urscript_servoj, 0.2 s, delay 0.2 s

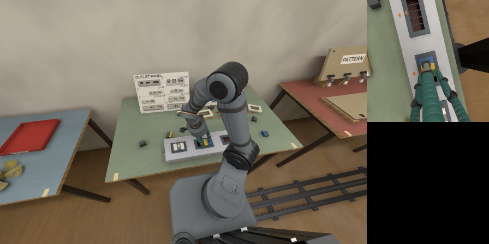R joints 40 -80 22 136 -38 46 111, 381 -42 88, 0 -36 -93, -87 -46 18, 49. Torso joints 754. Base. Camera 15 156 762, 62 -11 -78, -17 -99 0
servoj([0.7055, -1.3983, 0.3818, 2.3664, -0.6633, 0.8005, 1.9292])
rq_move(157)
set_torso([0.754])
set_base([0.000, 0.000, 0.0000])

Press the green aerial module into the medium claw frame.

servoj([0.7037, -1.3970, 0.3794, 2.3663, -0.6623, 0.8053, 1.9264])
rq_move(203)
